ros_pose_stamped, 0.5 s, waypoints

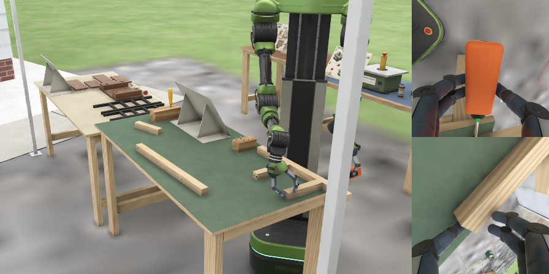R 649 -17 839, 18 55 -82, -20 83 51, 35, tips 0 -30 146, 12 26 144, -12 19 146. L 363 253 822, 25 10 -96, 68 69 25, 35, tips 0 27 145, 12 -26 146, -12 -26 146. Base. Camera 2438 14 1815, -90 -21 -38, -22 97 0
right_pose: {position: {x: 0.6485, y: -0.0169, z: 0.8391}, orientation: {x: -0.073, y: 0.950, z: 0.280, w: 0.118}}
right_gripper: {position: 0.0351}
right_thumb: {thumb_x: 0.0000, thumb_y: -0.0299, thumb_z: 0.1457}
right_index: {index_x: 0.0115, index_y: 0.0259, index_z: 0.1443}
right_middle: {middle_x: -0.0115, middle_y: 0.0186, middle_z: 0.1460}
left_pose: {position: {x: 0.3631, y: 0.2529, z: 0.8219}, orientation: {x: 0.383, y: 0.914, z: 0.097, w: 0.096}}
left_gripper: {position: 0.0351}
left_thumb: {thumb_x: 0.0000, thumb_y: 0.0265, thumb_z: 0.1447}
left_index: {index_x: 0.0115, index_y: -0.0259, index_z: 0.1461}
left_middle: {middle_x: -0.0115, middle_y: -0.0255, middle_z: 0.1457}
base: {forward: 0.0000, left: 0.0000, turn_left: 0.000}

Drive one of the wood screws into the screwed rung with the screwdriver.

right_pose: {position: {x: 0.6498, y: -0.0165, z: 0.8382}, orientation: {x: -0.074, y: 0.951, z: 0.277, w: 0.119}}
right_gripper: {position: 0.0187}
right_thumb: {thumb_x: 0.0000, thumb_y: -0.0198, thumb_z: 0.1443}
right_index: {index_x: 0.0115, index_y: 0.0252, index_z: 0.1467}
right_middle: {middle_x: -0.0115, middle_y: 0.0181, middle_z: 0.1458}
left_pose: {position: {x: 0.3650, y: 0.2530, z: 0.8221}, orientation: {x: 0.382, y: 0.914, z: 0.097, w: 0.095}}
left_gripper: {position: 0.0201}
left_thumb: {thumb_x: 0.0000, thumb_y: -0.0094, thumb_z: 0.1268}
left_index: {index_x: 0.0115, index_y: 0.0029, index_z: 0.1357}
left_middle: {middle_x: -0.0115, middle_y: 0.0025, middle_z: 0.1357}
base: {forward: -0.0001, left: -0.0001, turn_left: 0.000}
